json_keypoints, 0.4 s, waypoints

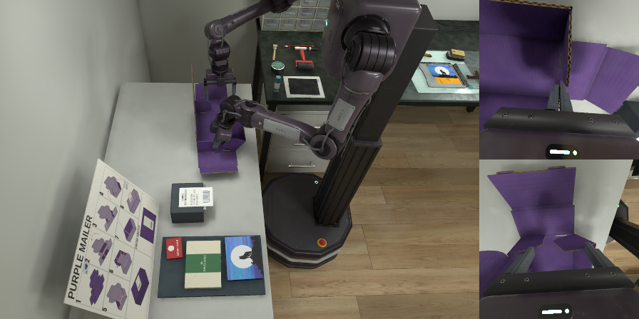R 475 -140 86, -4 14 -99, -98 -17 2, 101. L 474 94 46, 27 5 -96, -17 99 0, 2. Base. Camera 394 1023 1157, -1 -61 -79, -100 -5 5
{"right": {"points": [480.0, -155.9, 204.7, 534.8, -129.1, 85.0, 415.7, -150.0, 86.9]}, "left": {"points": [441.8, 88.8, 162.0, 472.0, 105.1, 46.5, 475.7, 83.4, 46.5]}, "base": [0.0, 0.0, 0.000]}

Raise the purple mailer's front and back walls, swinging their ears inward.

{"right": {"points": [501.7, -151.0, 196.7, 558.3, -124.2, 78.0, 439.8, -144.5, 77.8]}, "left": {"points": [442.1, 88.7, 159.0, 470.7, 103.7, 42.9, 473.9, 84.0, 42.9]}, "base": [-0.1, 0.1, 0.000]}
